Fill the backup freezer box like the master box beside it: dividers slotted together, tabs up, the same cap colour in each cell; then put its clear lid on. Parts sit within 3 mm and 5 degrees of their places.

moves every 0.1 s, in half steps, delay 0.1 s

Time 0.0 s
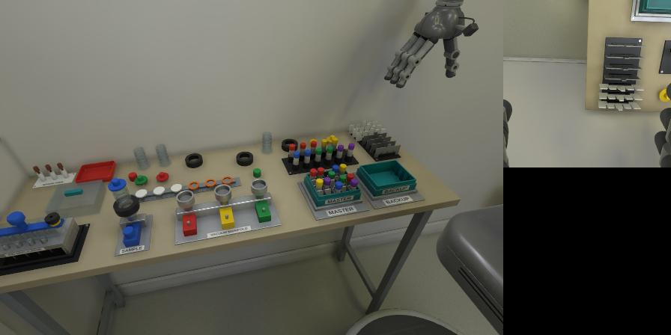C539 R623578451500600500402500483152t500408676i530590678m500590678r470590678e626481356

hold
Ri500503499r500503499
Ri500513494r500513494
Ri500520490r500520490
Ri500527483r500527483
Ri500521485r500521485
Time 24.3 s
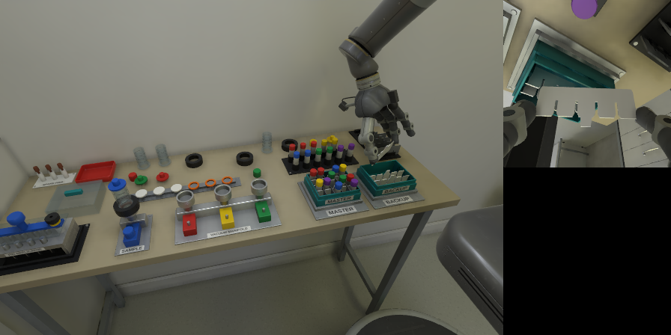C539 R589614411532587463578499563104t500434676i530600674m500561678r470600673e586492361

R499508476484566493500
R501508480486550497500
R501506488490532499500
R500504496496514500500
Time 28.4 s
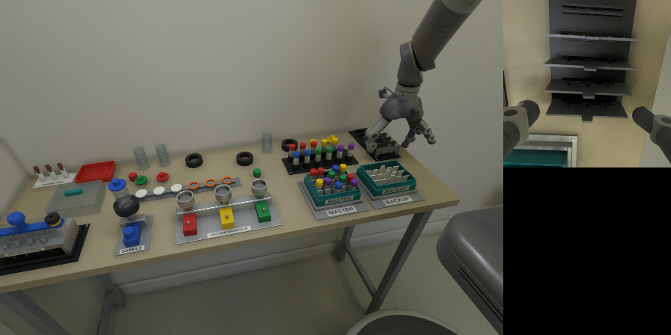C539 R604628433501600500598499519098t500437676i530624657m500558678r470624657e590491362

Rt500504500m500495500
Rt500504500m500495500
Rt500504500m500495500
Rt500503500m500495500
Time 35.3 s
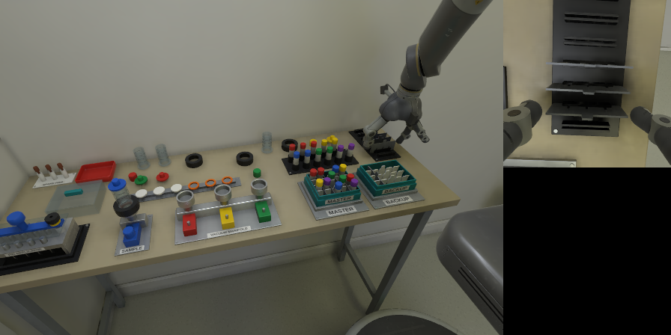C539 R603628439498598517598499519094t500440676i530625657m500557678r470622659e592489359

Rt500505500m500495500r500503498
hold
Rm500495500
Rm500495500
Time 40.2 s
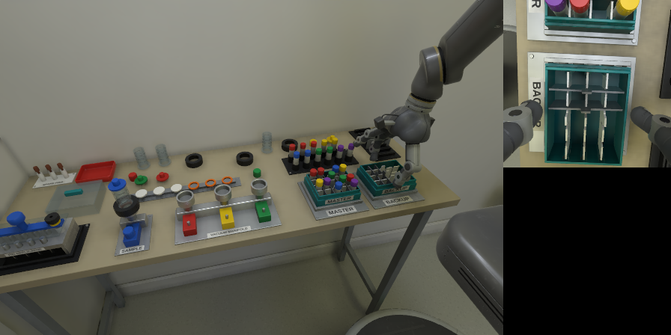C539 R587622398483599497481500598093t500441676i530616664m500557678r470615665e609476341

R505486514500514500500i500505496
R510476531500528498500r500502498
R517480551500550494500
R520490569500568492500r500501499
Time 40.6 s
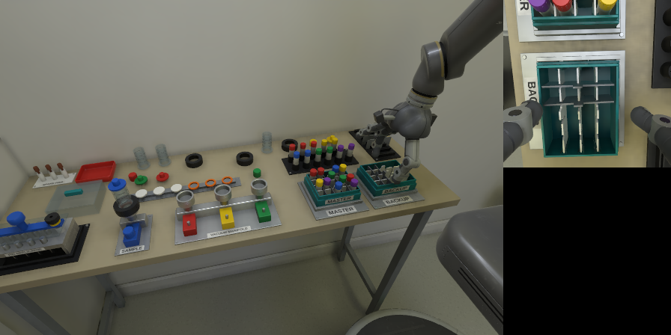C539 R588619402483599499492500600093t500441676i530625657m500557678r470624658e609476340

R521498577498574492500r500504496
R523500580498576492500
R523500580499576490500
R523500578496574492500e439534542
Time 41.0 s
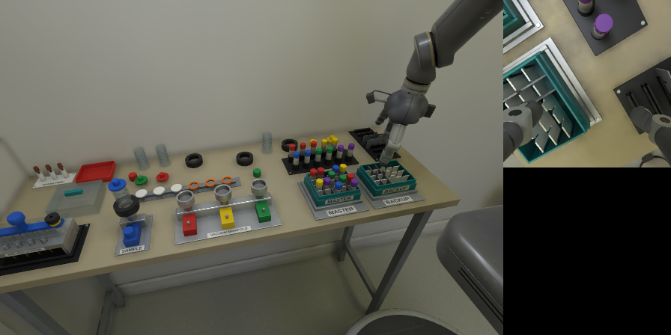C539 R593618418491599505546500589093t500441676i530625657m500557678r470622659e602479346

R523502580496574494500r500503498e437542548
R523508580494574494500e443550555
R524520576494572494500
R520532565494562496500
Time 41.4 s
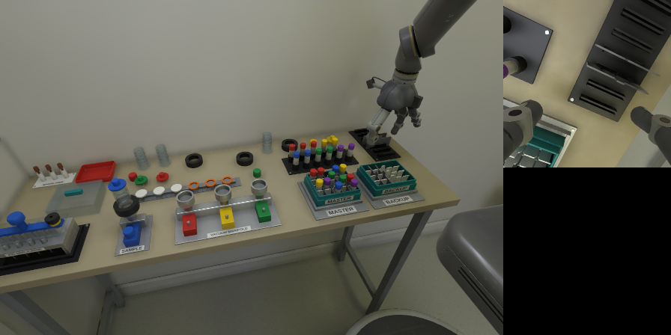C539 R599619436499600503587500549093t500441676i530625657m500557678r470624658e589489357

R514540541498538498500
R507538514502514500500
R502522500
hold
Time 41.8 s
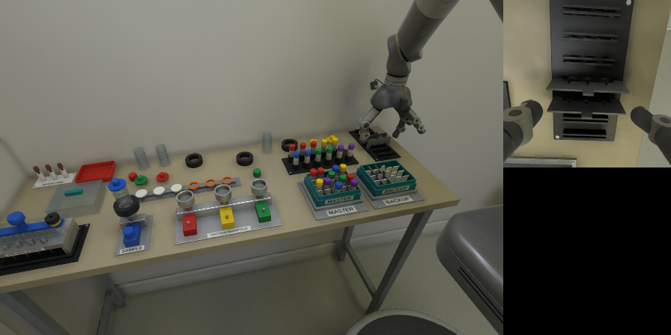C539 R602627446501600500598499519093t500441676i530625657m500557678r470625657e583499368

hold
R498500500500500500500
hold
R500500500
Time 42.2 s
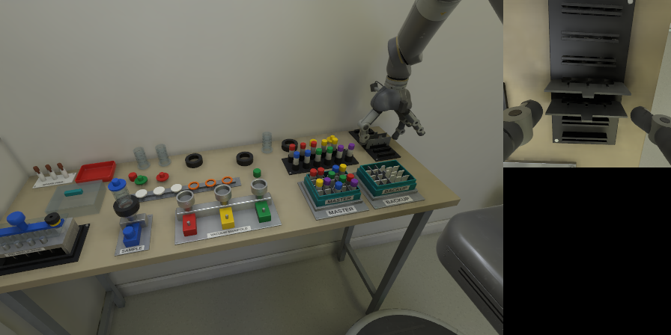C539 R602628445501600500598499519093t500441676i530625657m500557678r470625657e583500368

Rt500504500m500496500
Rm500495500
Rt500504500m500495500
Rm500495500
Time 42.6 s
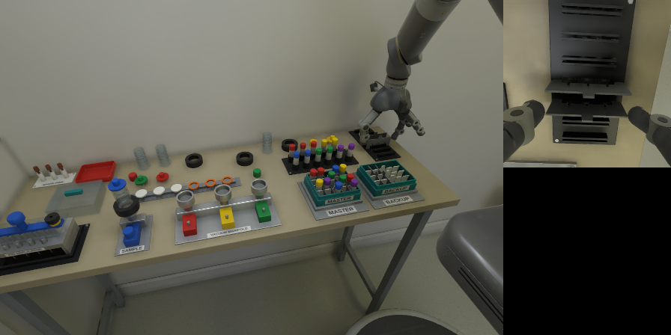C539 R602628445501600500598499519087t500443676i530625657m500554678r470625657e583500368

Rt500504500m500495500
Rt500499500m500499500
Rt500502500i500499501m500496500r500499501
Rt500505500i500495504m500492500r500493506
R500496500i500492507
R500478500t500506499i500493506r500492506
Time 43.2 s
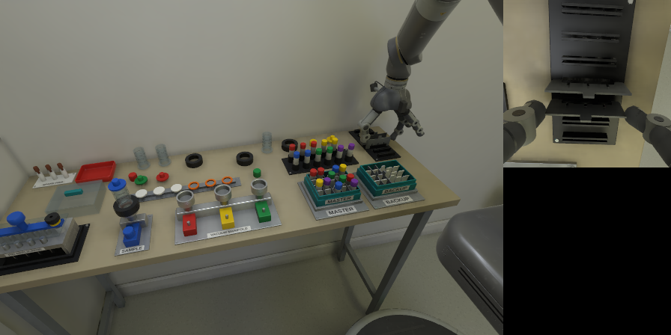C539 R602628445501600500598499519082t500444676i530621660m500550678r470621660e583500368

R500456494500494500500i500492506m500493499r500492506
R496440472500474500500t500506500m500492499r500492506
R489436449500452500500i500495503r500492505
R484452433500434500500t500505500i500494504r500492505
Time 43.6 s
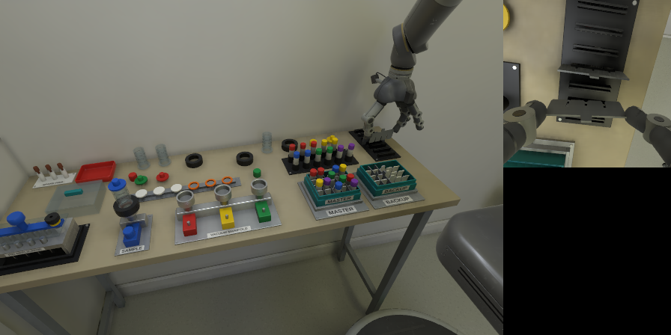C539 R601618441501600501595499533082t500445676i530612667m500550678r470611667e585494362

R484474425498426500500i500493504r500492505
R485490423498424498500i500493504r500493504
R483498423498424498500
R483500423498426500500i500495503
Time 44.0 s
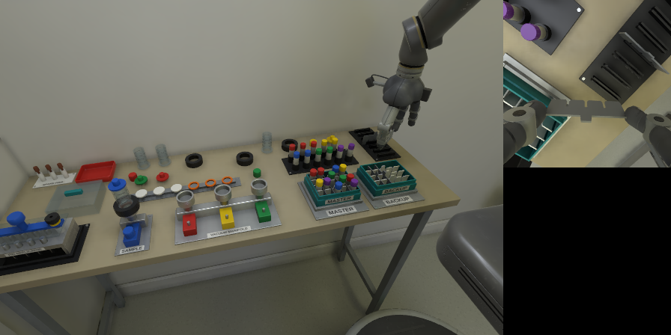C539 R597612425501600502562498579082t500445676i530605671m500550678r470602673e595482348

R483500423498426500500
R485502423498426500500
R484504425498428500500
R488508439498440500500
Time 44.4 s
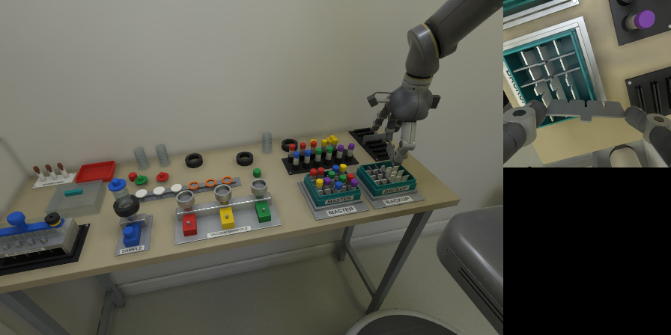C539 R593613407500600502508498600082t500445676i530601674m500550678r470601673e605476337

R491510455498458500500
R495508478498478500500
R498502494
hold
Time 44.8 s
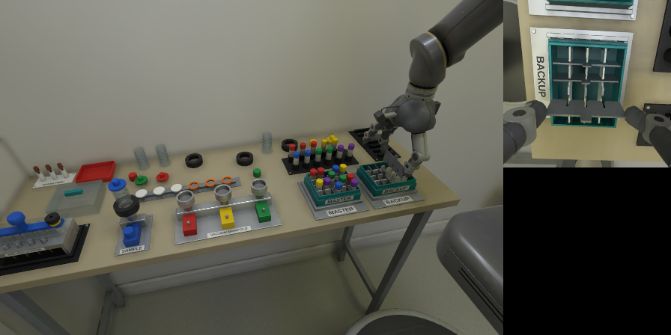C539 R592614399500600502480498598082t500445676i530600674m500550678r470601673e610474332

hold
R500514500
R500526500
R500526500
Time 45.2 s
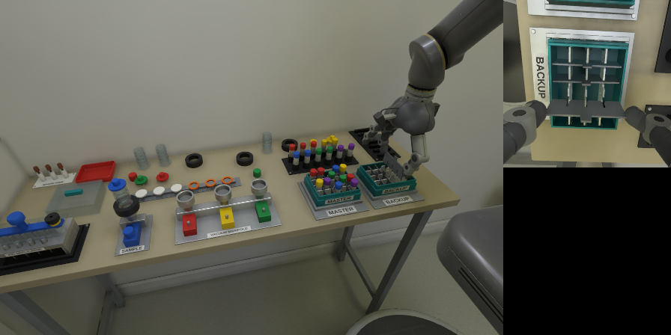C539 R592616399500600501481499598082t500445676i530600674m500550678r470601673e609474333

R500522500
R500520500
R500520500
R500512500
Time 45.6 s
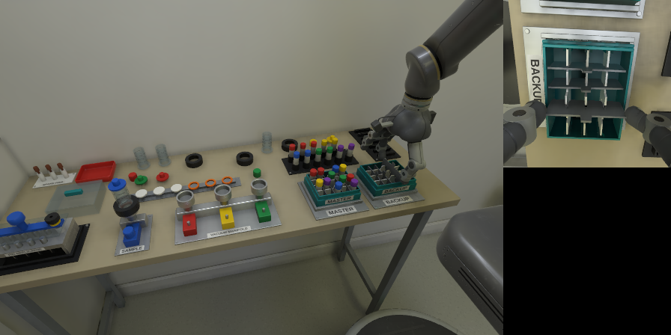C539 R592621400500600501481499598082t500445676i530600674m500550678r470601673e605476337

hold
hold
R500500498
Rt500504500m500494500
Rt500501500m500498500
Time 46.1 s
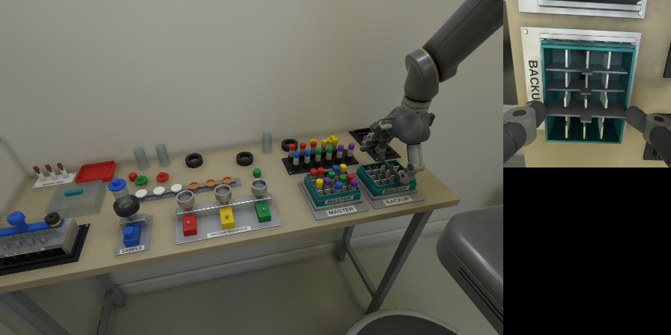C539 R592622399500600501481499598082t500445676i530600674m500550678r470601673e605476338

R500498500t500499500m500501500
Rt500498500m500502500
Rt500496500m500503500
Rt500495500m500504500
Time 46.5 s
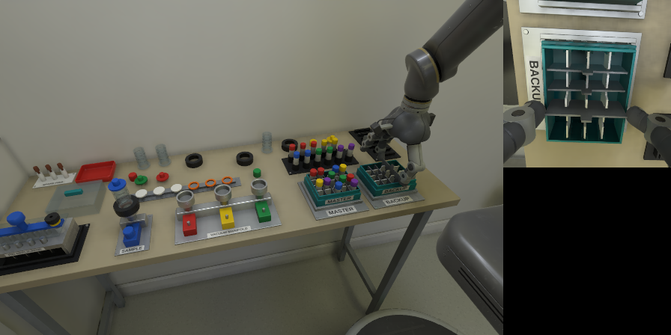C539 R592622399500600501481499598086t500444676i530600674m500552678r470601673e605476338

Rt500497500i500512493m500505500r500512493
Ri500516490r500516490
Ri500515490r500516489
Ri500512491r500512491
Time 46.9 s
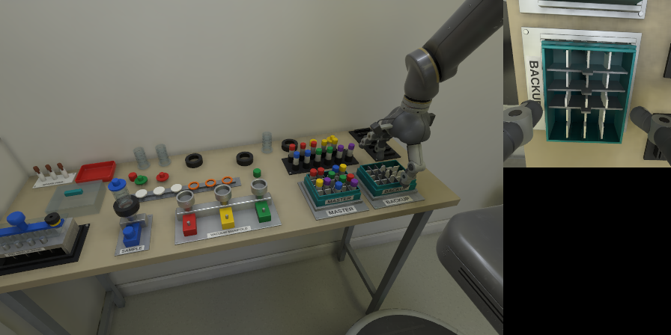C539 R592622399500600501481499598093t500440676i530613667m500557678r470613666e605476338

R500496502500498500500i500509493r500509493
R503480516500488500500i500506495
R506466532500472500500i500503497r500502498
R509472555500452500500
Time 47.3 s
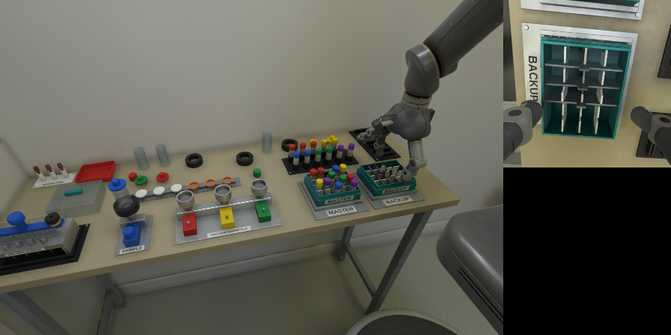C539 R592619402500600501474499597094t500441676i530623659m500557678r470624657e606476337

R512486575500438500500i500502498r500501499
R513494585500430500500i500504496r500504496e485520553
R515498589500424500500r500504496e486524559
R515498589500422500500i500504496
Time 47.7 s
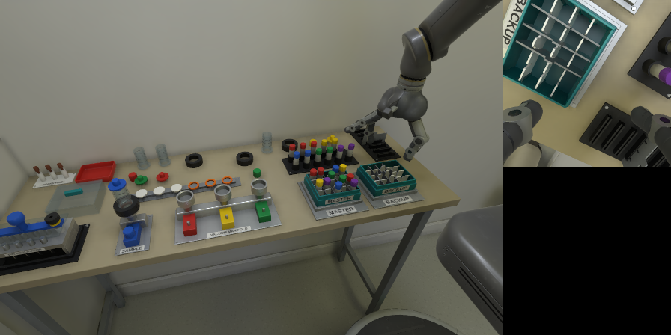C539 R594616418499600501432499573094t500440676i530622660m500557678r470622659e605478345

R515500589500422500500i500504496
R515504589502422500500r500503497
R515508589502424502500i500503497r500503497
R515524583502428502500
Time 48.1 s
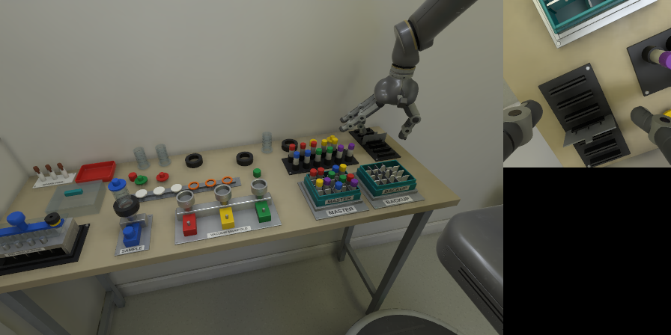C539 R598617438499600500402499521094t500440676i530622659m500557678r470621660e605485360

R514542575502434500500
R507550549502458500500r500503497
R503546518502484500500
R500526502i500503497
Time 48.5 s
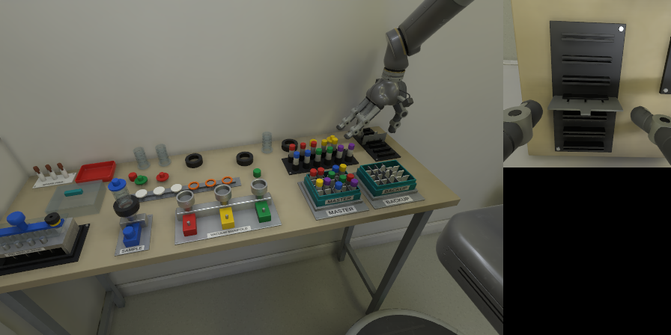C539 R600626452499600499402498481094t500440676i530621660m500557678r470620661e608494374

R500508498502500500500r500503497
hold
Ri500503497r500503497
Rt500502500i500505496m500498500r500506495
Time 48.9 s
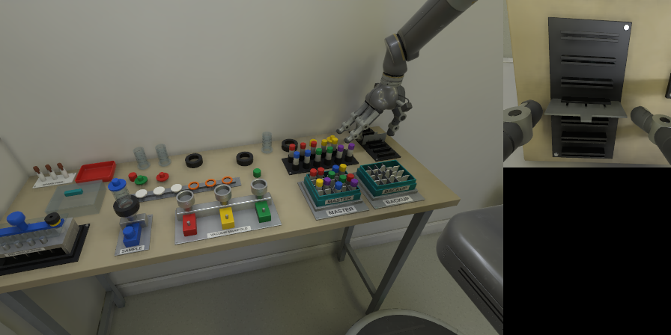C539 R600628452499600500402499481094t500440676i530620661m500557678r470619662e608496376

Rt500504500m500495500
R502500500t500504500
Rm500495500
Rt500502500m500495500
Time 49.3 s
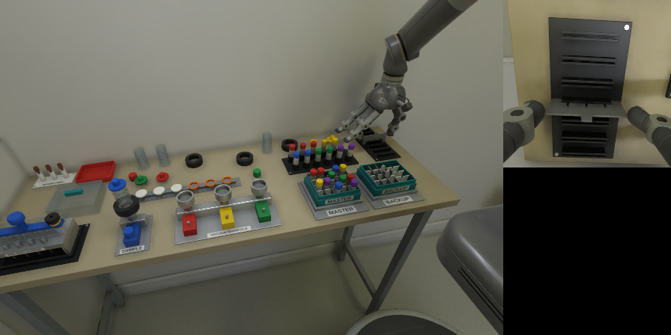C539 R600628452499600500402499481086t500443676i530623659m500553678r470624658e608496376

Rt500504500m500495500
Rt500501500m500499500
Rt500503500i500500499m500495500r500499501
Rt500505500i500496504m500492499r500494505
Ri500493506r500491507
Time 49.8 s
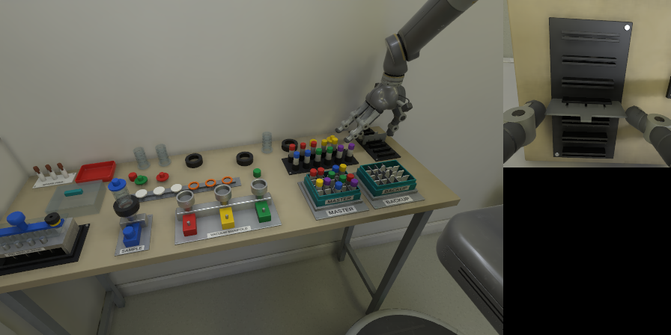C539 R600628452499600500402499481083t500444676i530621660m500551678r470624658e608496376

R500498500t500506500i500494505m500492499r500492507
R500482500i500494504r500492506
R500460498500502500500i500496503r500492506
R499442476500520500500i500497502
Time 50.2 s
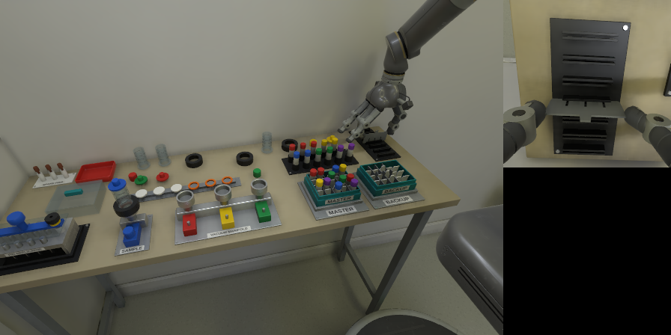C539 R600625452499600500402499481082t500445676i530613667m500550678r470613667e608495375

R497434448500546500500i500495503r500496503e488454433
R494448428500564500500i500496502r500498501
R495472418498572500500i500496502r500500499
R495490414498574500500i500495503r500501499
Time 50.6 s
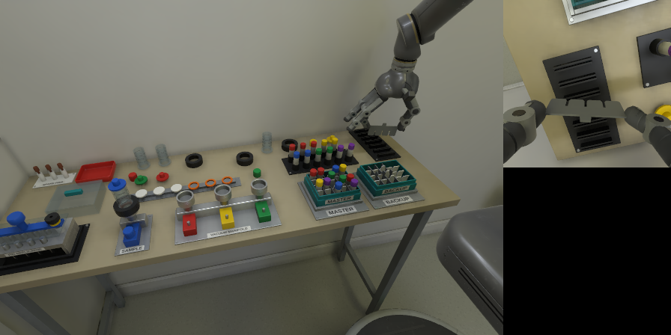C539 R599613439498600501402498519082t500445676i530608670m500550678r470607670e607486362

R495496414498576500500i500494503r500497502
R493500413498576500500r500494503
R495502414498576500500i500496502r500496502
R495502416498576500500r500498501
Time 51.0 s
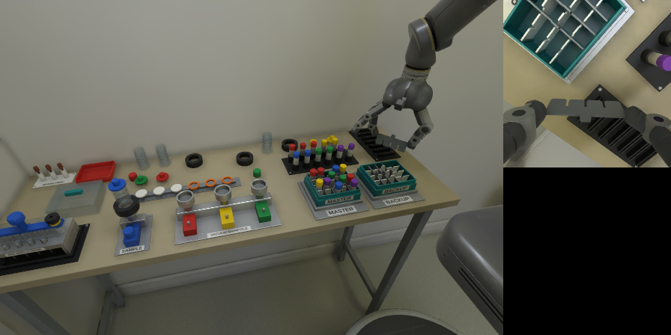C539 R598613420499600501429498570082t500445676i530602673m500550678r470604672e607479347

R495502418498572500500r500497501
R496506430498562500500
R497510446498548500500
R498508468498530500500
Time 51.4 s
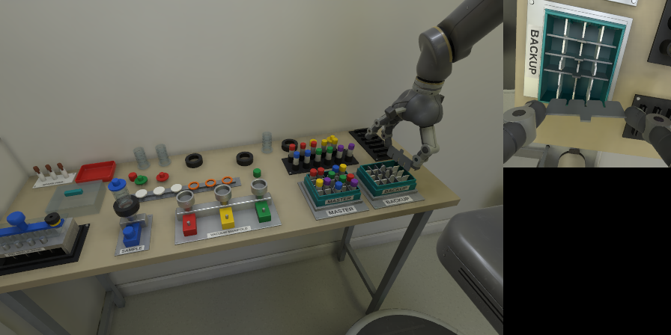C539 R598614403499600502473498596082t500445676i530600674m500550678r470600673e611474335

R499504488
hold
hold
R500512502
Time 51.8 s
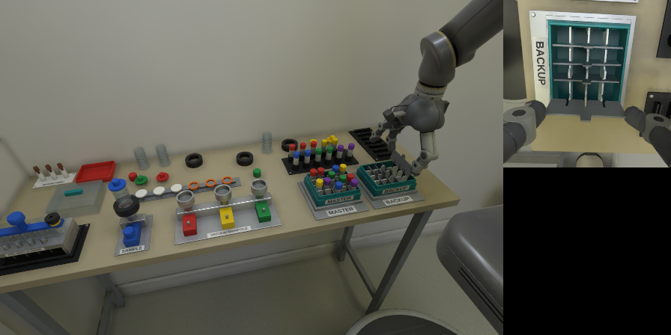C539 R597615400499600501481499598082t500445676i530600674m500550678r470600673e612474333

R500524502
R498526500
R500522500500500498500
R502520500
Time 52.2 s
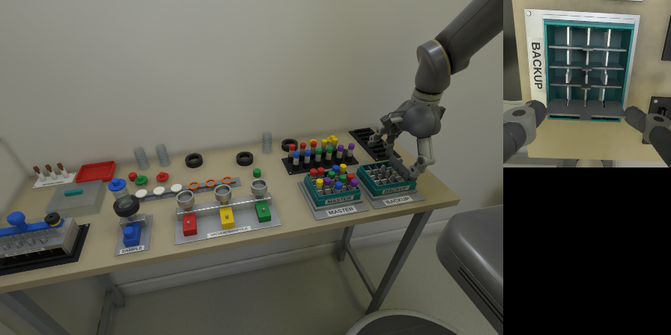C539 R597619401500600501481499598082t500445676i530600674m500550678r470600673e609475336

R500520500500500500500
hold
hold
hold
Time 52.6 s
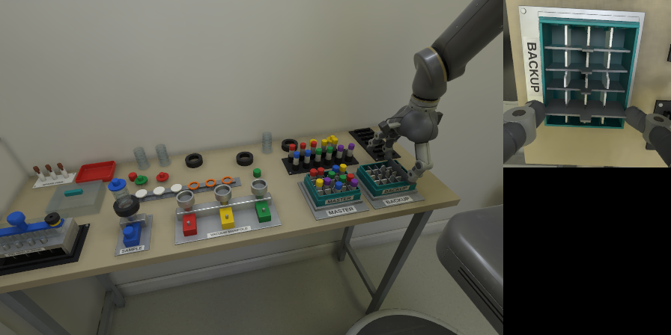C539 R597622401500600501481499598082t500445676i530600674m500550678r470600673e607476339

hold
Rt500505500m500494500
Rt500502500m500498500
Rt500499500m500501500
Rt500498500m500502500
Rt500496500m500503500
hold
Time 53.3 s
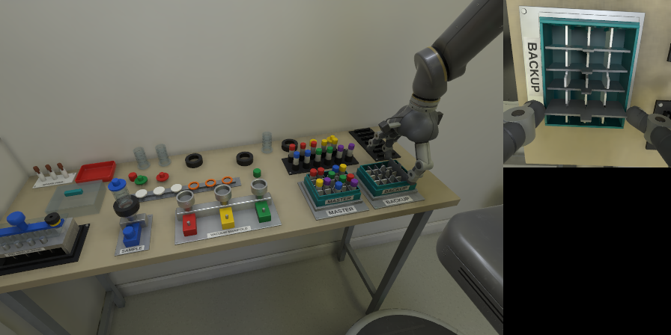C539 R597622401500600501481499598086t500443676i530600674m500552678r470600673e607476339

Rt500498500i500504498m500504500r500504498
Rt500501500i500514491m500503500r500513492
Rt500501500i500516490r500515490
Ri500515489r500514491
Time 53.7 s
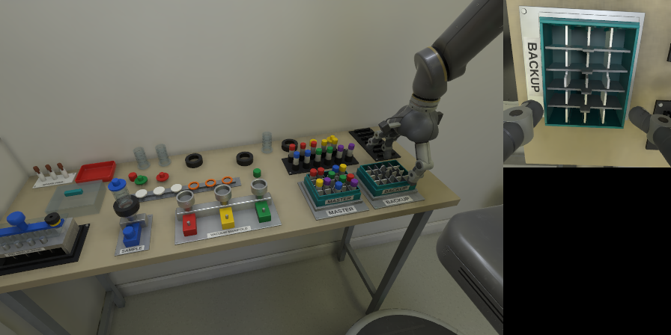C539 R597622401500600501481499598091t500441676i530608669m500556678r470608669e607476339

R500494500i500511492r500510493
R500472500i500508494r500507495
R500454500i500505496r500506495
R502466500
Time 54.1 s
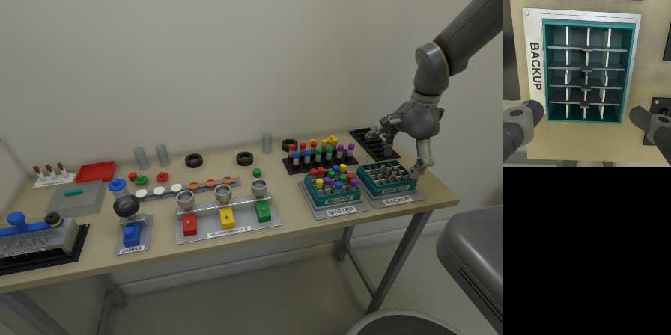C539 R597618401500600501481499598091t500442676i530624658m500556678r470621660e608475337

R502490500
Ri500503497
Rr500501499
Rt500503500i500503497m500496500
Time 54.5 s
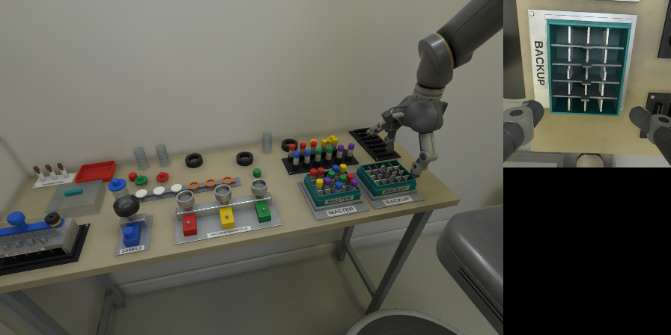C539 R597615401500600501481499598091t500442676i530622659m500556678r470624657e611474334

R498496502t500511497m500488496
R494494506m500488495
R491494510t500512492i500503497m500488489
R489496513t500512488m500487485
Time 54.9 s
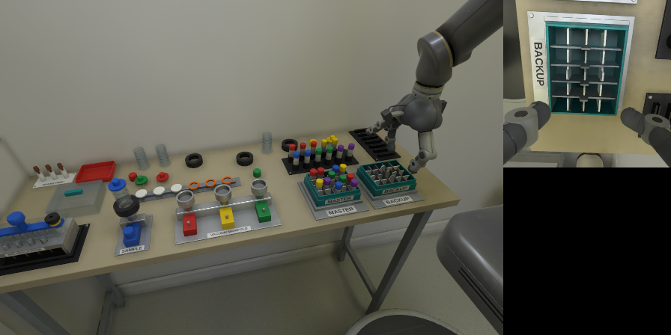C539 R596615401500600501481499598069t500451674i530621660m500544674r470625657e611474334

R487496515t500513485m500488488
R483498517t500510489m500490494
R481498521t500506494m500491498
R478498525t500503498m500489500
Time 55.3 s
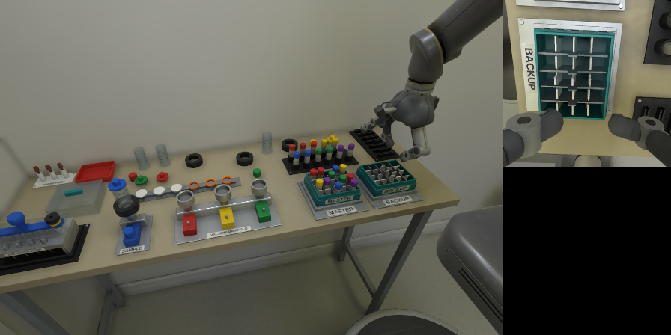C539 R593614405500600501481499598039t500466658i530621660m500529660r470625657e609475336

R478498527t500503501m500495500
R476498527t500505502m500495500e475510517
R476498525t500507501
R476500527
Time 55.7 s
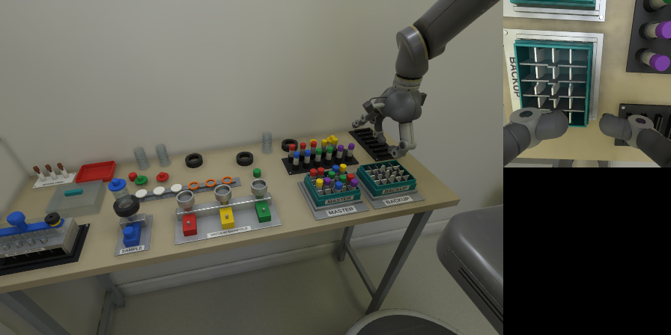C539 R588613411500600501481499598027t500471658i530621660m500521660r470625657e604477339

R476500527t500504500
R476500527t500504500
R476500525t500499500m500499500
R476500527t500501499i500502498m500496499r500497503
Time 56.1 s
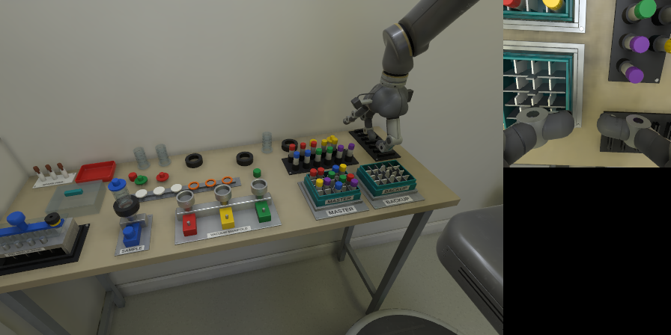C539 R583613417500600501481499598020t500476658i530621660m500520660r470625657e600479343

R478502527t500502500i500504497m500501500r500500501
R478502527i500505496m500501500
R478502525t500502500i500504496r500501499
R479502523498500500500
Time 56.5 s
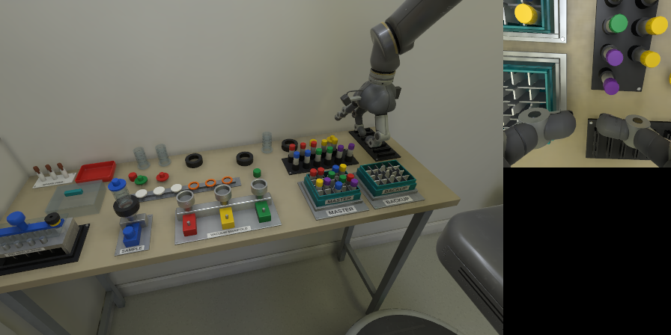C539 R578614423500600501481499598018t500477658i530624657m500519660r470623658e596482347

R481506521i500502498
R483506519r500503497
R487506513
R491506512
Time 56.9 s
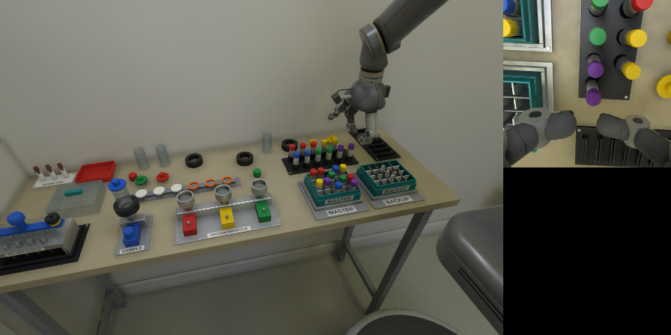C539 R573615427501600499481501598018t500478658i530623659m500519660r470623659e592485352

R494508508
R496508504
hold
hold
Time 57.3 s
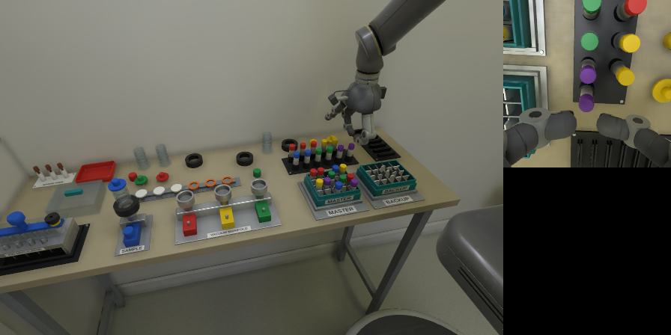C539 R572617428501600499481501598018t500478658i530623658m500519660r470622659e591486353

hold
R500516500
R498530500
R498532500
R500524500
